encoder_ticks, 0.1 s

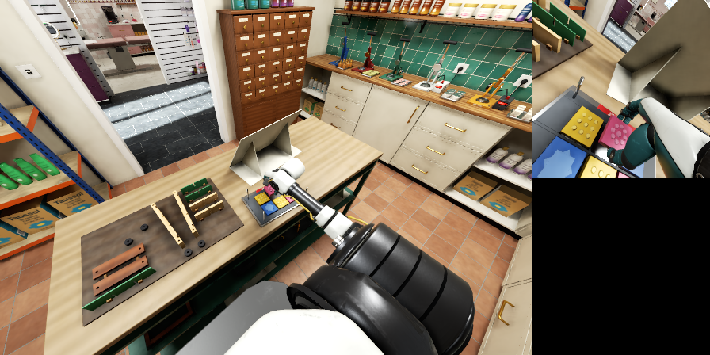R joints 1 37 99 29 -62 15, 459 -432 49, 0 0 -100, 99 -13 0, 51, tips 16 14 125, 24 80 125, 6 80 125, -10 43 56, -22 41 51. Torso joints 429. Base. Head -40 46. Camera 54 -57 693, 53 -45 -72, -64 -77 0
2061,2468,3173,2373,1342,2213,51,16,14,125,24,80,125,6,80,125,-10,43,56,-22,41,51,429,0,0,2048,1593,2569

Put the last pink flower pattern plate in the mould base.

2050,2470,3178,2370,1361,2216,37,17,29,122,23,73,125,6,73,124,-10,42,57,-22,41,51,429,0,0,2048,1593,2568
